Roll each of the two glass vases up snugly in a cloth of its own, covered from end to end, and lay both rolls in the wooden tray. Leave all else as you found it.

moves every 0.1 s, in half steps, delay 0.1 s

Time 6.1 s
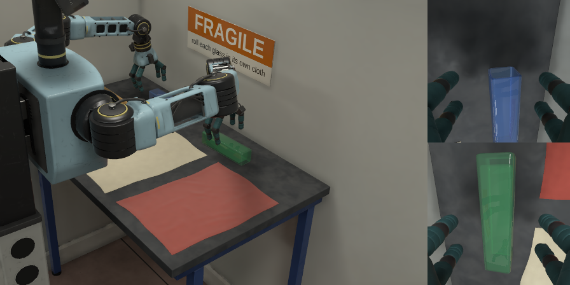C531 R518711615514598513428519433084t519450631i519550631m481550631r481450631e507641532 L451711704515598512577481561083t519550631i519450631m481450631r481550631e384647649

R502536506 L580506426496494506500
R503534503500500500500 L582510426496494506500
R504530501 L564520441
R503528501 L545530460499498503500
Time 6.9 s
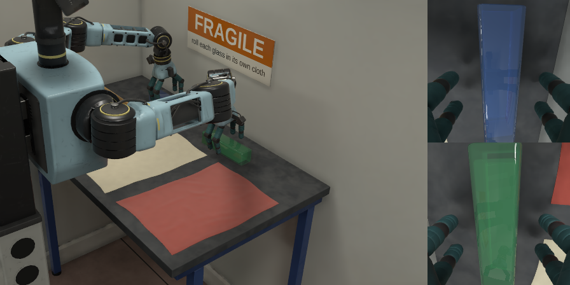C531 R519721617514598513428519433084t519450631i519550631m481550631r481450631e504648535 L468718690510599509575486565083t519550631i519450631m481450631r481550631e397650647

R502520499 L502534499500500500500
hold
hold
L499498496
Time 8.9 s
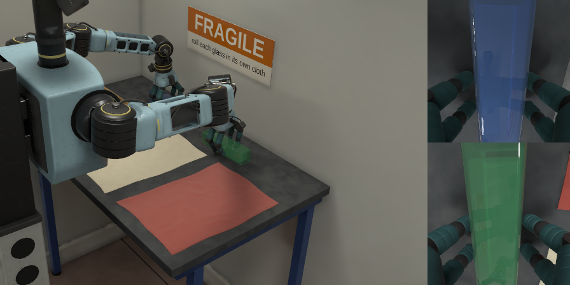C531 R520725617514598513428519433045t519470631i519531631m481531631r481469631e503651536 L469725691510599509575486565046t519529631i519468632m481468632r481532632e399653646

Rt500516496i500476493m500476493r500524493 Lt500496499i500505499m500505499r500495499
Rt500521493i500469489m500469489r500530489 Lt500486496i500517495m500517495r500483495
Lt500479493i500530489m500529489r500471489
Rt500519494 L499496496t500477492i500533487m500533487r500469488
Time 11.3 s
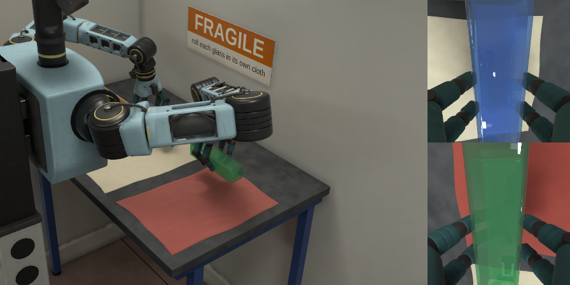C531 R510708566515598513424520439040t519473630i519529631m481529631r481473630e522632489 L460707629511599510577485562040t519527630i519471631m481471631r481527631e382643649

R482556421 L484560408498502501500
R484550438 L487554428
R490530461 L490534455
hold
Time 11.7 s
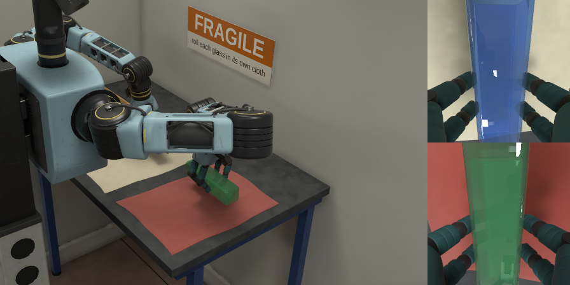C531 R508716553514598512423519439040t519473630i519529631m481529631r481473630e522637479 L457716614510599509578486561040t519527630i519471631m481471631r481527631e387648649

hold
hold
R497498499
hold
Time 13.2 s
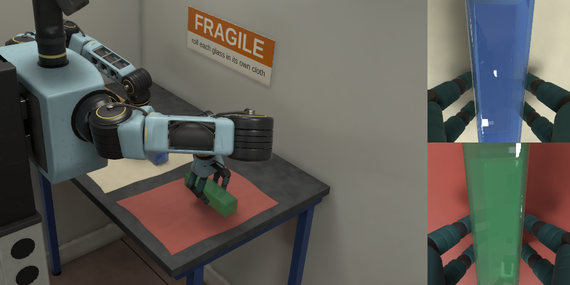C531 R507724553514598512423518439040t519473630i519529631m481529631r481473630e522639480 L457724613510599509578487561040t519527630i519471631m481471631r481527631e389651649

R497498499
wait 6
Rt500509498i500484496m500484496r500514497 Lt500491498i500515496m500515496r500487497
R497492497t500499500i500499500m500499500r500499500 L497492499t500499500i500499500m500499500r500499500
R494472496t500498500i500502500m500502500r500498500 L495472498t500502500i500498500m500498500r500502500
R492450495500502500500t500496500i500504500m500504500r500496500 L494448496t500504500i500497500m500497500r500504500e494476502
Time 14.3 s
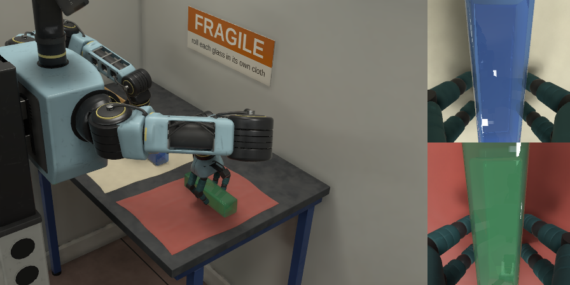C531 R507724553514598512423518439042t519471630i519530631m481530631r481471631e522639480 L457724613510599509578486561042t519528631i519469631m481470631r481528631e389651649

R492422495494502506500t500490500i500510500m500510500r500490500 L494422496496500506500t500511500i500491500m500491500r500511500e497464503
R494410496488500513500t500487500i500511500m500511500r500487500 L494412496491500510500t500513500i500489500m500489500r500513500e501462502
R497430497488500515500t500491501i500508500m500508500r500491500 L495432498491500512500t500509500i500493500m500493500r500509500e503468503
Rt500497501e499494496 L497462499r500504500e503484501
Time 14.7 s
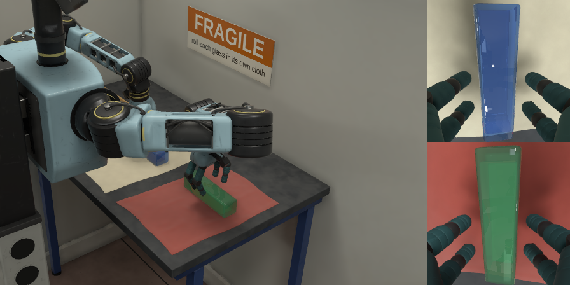C531 R506714552512599509422515439061t519462630i519538631m481538631r481463631e522635478 L456714613508599507578489562060t519538631i519461631m481462631r481537631e388647649

Ri500501500m500501500
L499496498
hold
hold
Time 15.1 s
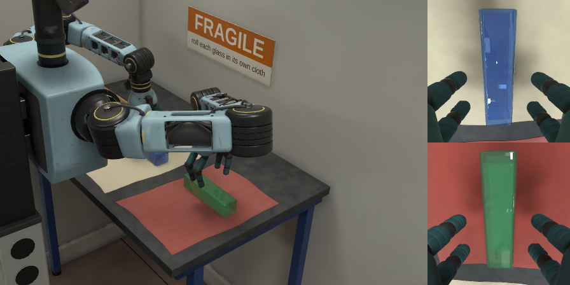C531 R506709552507600506422510438067t519458631i519542631m481542631r481459631e521634477 L456709613505600505578493562066t519541631i519459631m481459631r481541631e388644649

R490498542498500501500t500512500i500488500m500488500r500513500e505490554 L506498528498500501500t500487501i500511500m500511500r500488500
R480498586497500503500e505488602 L514500557497500503500m500512500
R472498623495500504500t500512500i500488500m500488500r500512500e501488638 L520500580t500488500i500512500m500512500r500488500
R468500635496500506500t500504500i500492500m500492500r500507500 L521500588497500503500i500511500m500511500r500490500
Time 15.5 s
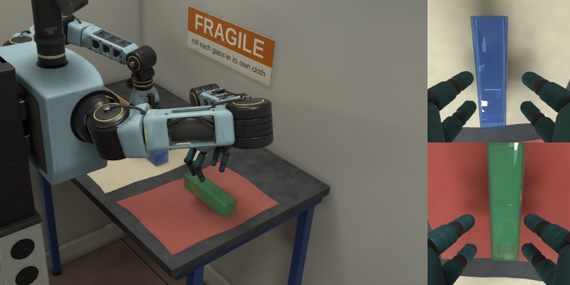C531 R504709559506600505422508438047t519469631i519533631m481532631r481468631e522633484 L458709618504600503578495562047t519530632i519467631m481468631r481532631e387645649

R466498636498500505500t500506499i500491499m500491499r500509499 L521500586497500503500t500494500i500506500m500506500r500495500
R467498633499500504500t500505500i500496500m500496500r500504500 L519500582497500503500t500496500i500505500m500505500r500495500
R469498630499500504500t500505499i500494499m500494499r500505499 L518504574498500505500t500494499i500509498m500509498r500491498
R469500632499500504500t500512497i500482495m500482495r500517495e449520623 L517510570t500499500i500502500m500502500r500499500
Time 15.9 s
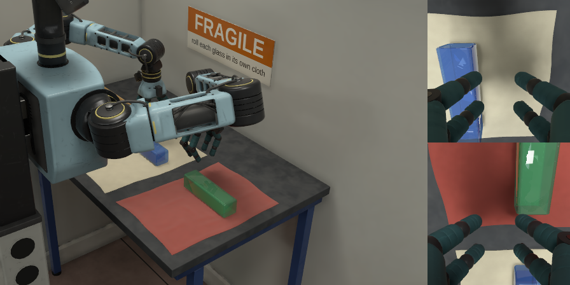C531 R500709579504600502421504438034t519475631i519525631m481525631r481476630e519634507 L461709631502600501579498562033t519524631i519475632m481475631r481525631e386645649

R472504627499500504500t500504499i500493499m500493499r500506499e439524620 L515520560499500503500m500499500r500501500
R473512618499500504500t500497501i500504501m500504501r500497501e432530612 L512530551
R475528601t500494502r500492503e433538592 L510540539i500499500r500501500
R481546581r500494502 L509548531
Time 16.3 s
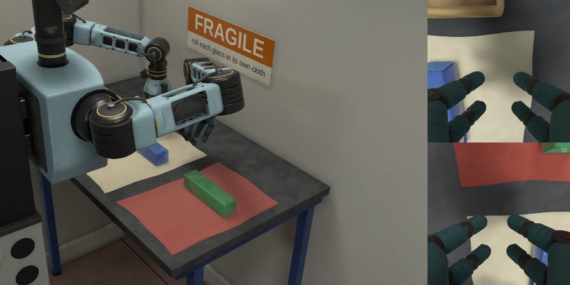C531 R495710601500600499421500438020t519481630i519517629m481517629r481483629e510638528 L464712642500600499579501562029t519523631i519477631m481478631r481523631e388646649

R486566560 L507552525
R490576544 L506554521e516514496
R494568525 L505546513
R498550511 L502538506
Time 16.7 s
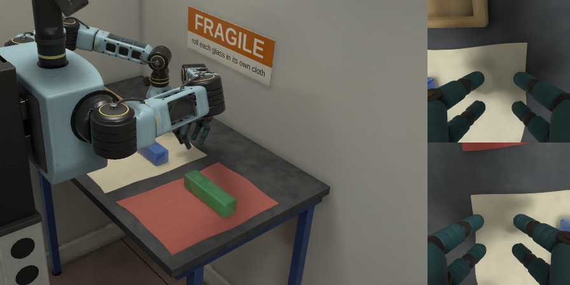C531 R492721614499600499421499438030t519477631i519523631m481523631r481477631e500646539 L465722648500600499579501562030t519523631i519477631m481477631r481523631e390649649

R500534500 L500530500
R501526497 L499524498
R501518496 L499516496
L499508498
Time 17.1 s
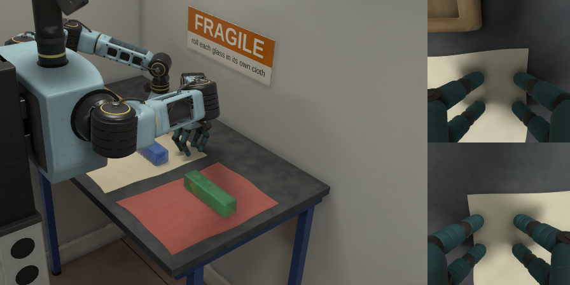C531 R492727615500600500421500438030t519477631i519523631m481523631r481477631e497650541 L465727648500600500579500562030t519523631i519477631m481477631r481523631e392651648

R499502498
hold
Rr500499500
hold
R499502496t500505500i500496500m500496500r500504500 Lt500495500i500505500m500505500r500496500
L499502496
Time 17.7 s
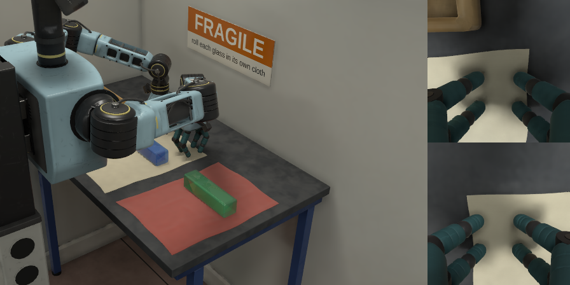C531 R492728615500600500421500438030t519477631i519523631m481523631r481477631e497651542 L465728648500600500579500562030t519523631i519477631m481477631r481523631e392651648

R496504495t500505500i500496500m500496500r500504500 L496504495t500495500i500505500m500505500r500496500
R495504493t500505500i500496500m500496500r500504500 L496504495t500495500i500505500m500505500r500496500
Rt500504500i500496500m500496500r500504500 L494504496t500495500i500505500m500505500r500496500
R495504493t500504500i500496500m500496500r500504500 L496504495t500495500i500505500m500505500r500496500
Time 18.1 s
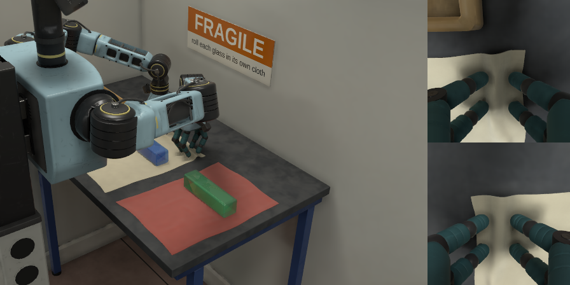C531 R492728615500600500421500438021t519482631i519520631m481520631r481481631e497651541 L465728648500600500579500562020t519518631i519481631m481481631r481519631e391651648

Rt500504500i500496500m500496500r500504500 L494504496t500495500i500505500m500505500r500496500
R496502495t500504500i500496500m500496500r500504500 L496504495t500495500i500505500m500505500r500496500
R496502495t500504500i500496500m500496500r500504500 L496504495t500496500i500505500m500505500r500496500
R495502493t500504500i500496500m500496500r500504500 L496504495t500496500i500505500m500505500r500496500
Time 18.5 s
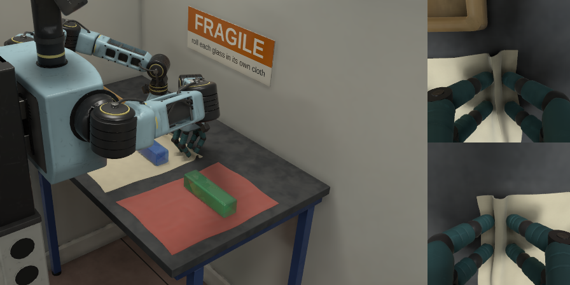C531 R491728614500600500421500438012t519488631i519516631m481515631r481486631e497651541 L464728647500600500579500562008t519511631i519487631m481486631r481514631e391651648

Rt500504500i500496500m500496500r500504500 L494504496t500495500i500505500m500505500r500496500
R498502494t500504500i500496500m500496500 L494504496t500496500i500505500m500505500r500496500
R498504494t500504500i500501500m500501500r500499500 Lt500499500i500505500m500505500r500496501
Rt500503499i500495498m500495498r500505498 Lt500500499i500501500m500505500r500496501
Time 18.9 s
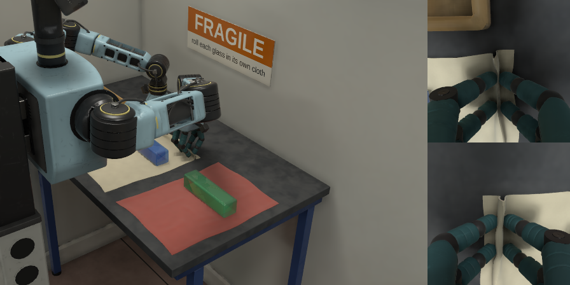C531 R490728614500600500421500438004t519492631i519512631m481512631r481490631e498650541 L464728647500600500579500562000t519507631i519491632m481491631r481509631e390651648

Rt500511495i500482492m500483492r500517492 L497504497i500501499m500506499r500495500
Rt500517490i500471485m500472485r500527485 Lm500507499r500498499
Rt500518489i500469482m500471482r500527483 Lt500492497i500513494m500513494r500487494
R501502497 Lt500485493i500524487m500523486r500476486
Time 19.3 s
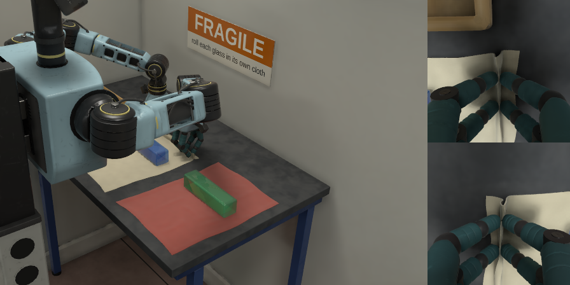C531 R490728613500600500421500438000t519495630i519510630m481509630r481493629e498650540 L463727646500600500579500562001t519508631i519492631m481493632r481509632e390651649

Lt500479488i500532479m500531478r500467478
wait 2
R495488493 L494490494
R490472489 L488474490
R484452485 L482456485
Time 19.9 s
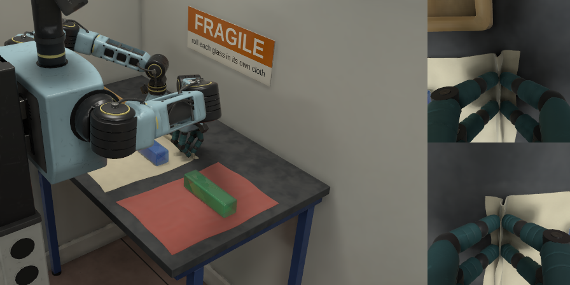C531 R489728613500600500421500438000t519495630i519510630m481509630r481494629e498650540 L463728646500600500579500562000t519508631i519492631m481494632r481509632e389651649

R477440478 L478442480
R468430471e520454484 L466434472e484488502
R457430463e518450481 L457430464e458476502
R444436452e518448479 L446436456e451474499
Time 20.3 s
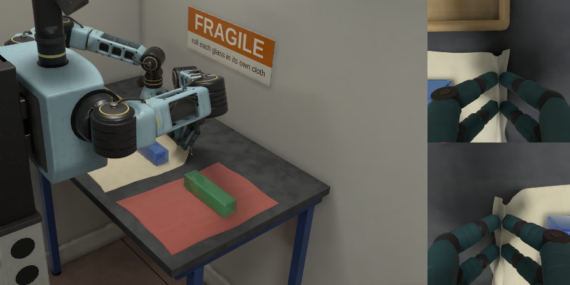C531 R487721611500600501421501438000t519495630i519510630m481509630r481494629e502644537 L460721644501600500579500562000t519508631i519492631m481494632r481509632e385648649

R433448445 L435448449
R427468439 L428468441
R427490439 L427488439
R433518445 L433516445
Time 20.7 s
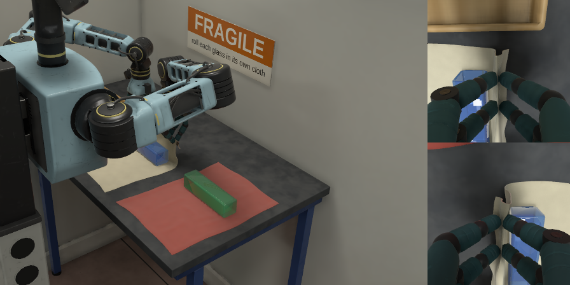C531 R476710603501600501421501438000t519495630i519510630m481509630r481494629e505636534 L450710636501600501579499562000t519508631i519492631m481494632r481509632e375644649

R445538454 L445534454
R463536469 L464534471
hold
hold
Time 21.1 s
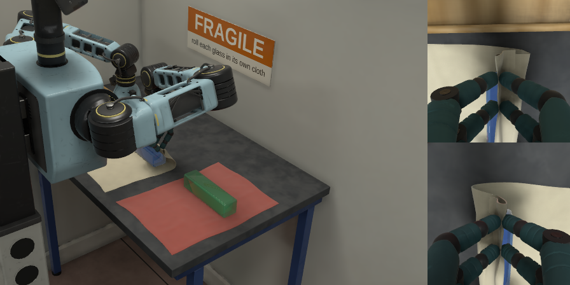C531 R467713595500600501421501438000t519495630i519510630m481509630r481494629e506637533 L441713629501600500579499562000t519508631i519492631m481494632r481509632e367646648

hold
hold
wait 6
R493498492t500517490i500472483m500472483r500526484 L492498490i500531480r500468479
R486498486t500510494i500480489m500481489r500517490 L484498485t500487492i500521487m500521486r500478486
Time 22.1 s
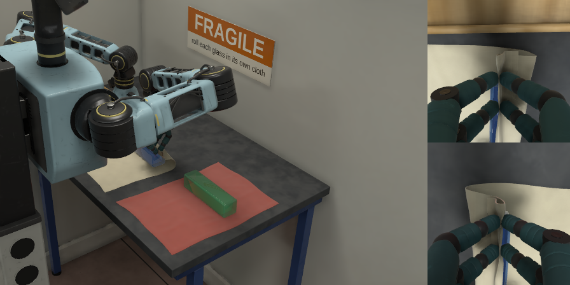C531 R466715594500600500421500438000t519495630i519510630m481509630r481494629e506638533 L440715628500600500579500562000t519508631i519492631m481494632r481509632e367646648

R481498483t500494500i500498498m500499498r500499499 L481498482t500503498i500501497m500500496r500498496
R481498483t500484502i500512501m500513501r500485502 L482498485t500514500i500486500m500485499r500513499
R484498485t500482502i500515501m500515501r500483502e498492501 L484498486t500515501i500483501m500483500r500515500
R486498486m500514502r500485502 L485498488t500512501m500485501r500514501
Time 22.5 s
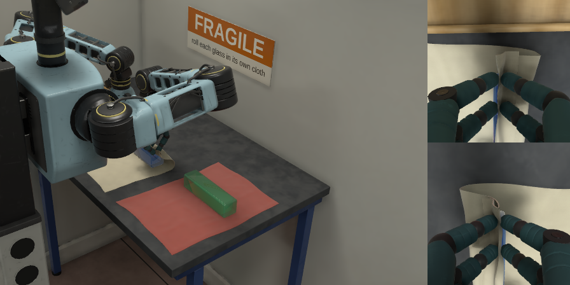C531 R463715592500600500421500438006t519488630i519511629m481511630r481490629e506638533 L437715626500600500579500562005t519512630i519491630m481490630r481510630e365646647

R486500486t500495500i500506501m500506501r500493501 L486498486t500504501i500493501m500493501r500507501
R489494487m500502500 L490494484t500501500i500498500
R507474483t500501500 L507474483r500500501
R530456478 L530456478
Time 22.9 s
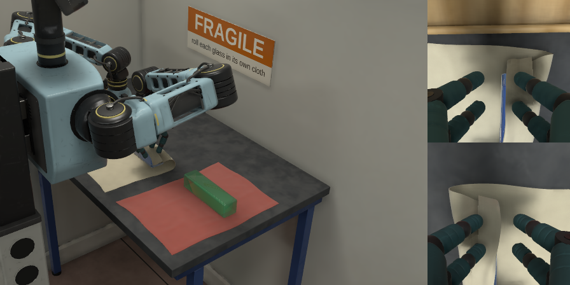C531 R461715590500600500421500438031t519476631i519523631m481523631r481477631e506636533 L435714624500600500579500562030t519523631i519477631m481477631r481523631e363646647

R569458467 L571458466e587484517
R602478452 L601476451
R624494442e553492406 L624494442
R633502439e547492402 L631500438
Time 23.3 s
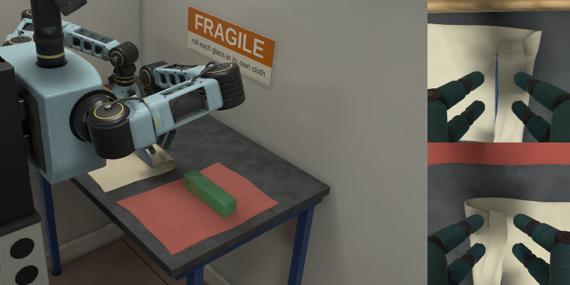C531 R470709586500600501421500438030t519477631i519523631m481523631r481477631e512633524 L444709620500600500579500562030t519523631i519477631m481476631r481523632e374644649

R633502439 L633502437
R633504437 L632504435
R633504439 L633504437
R635504438 L633504437r500500499
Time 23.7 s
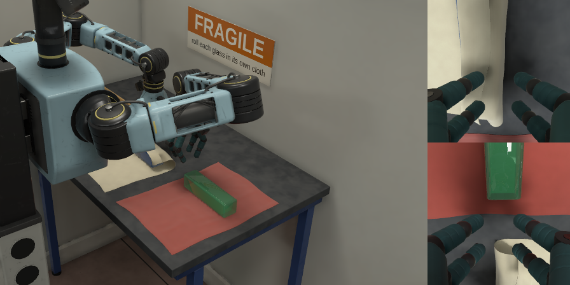C531 R492709576499600501421500438030t519477631i519523631m481523631r481477631e519633507 L466709610499600500579501562030t519523631i519477631m481476631r481523632e400645647

R635504438e513508419 L633504439
R633504439e508504427 L633504437
R629506440 L631506438
R624508444 L626510442
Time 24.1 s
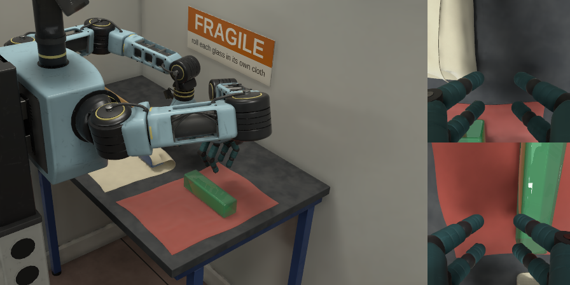C531 R515710566499600501421500438030t519477631i519523631m481523631r481477631e522634492 L488710600498600500579501562030t519523631i519477631m481476631r481523631e422646636

R611522449 L611524449
R597540456 L595540457
R573562467 L573564467
R553576476e502530506 L553576476
